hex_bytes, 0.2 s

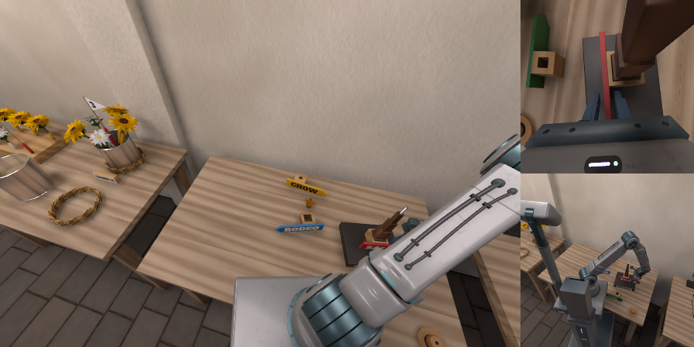R 472 723 286, -43 90 3, 9 1 100, 26. Base. Camera 804, 0 75 66, 100 0 0

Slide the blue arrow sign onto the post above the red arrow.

8028027EE800800800C2E800800800
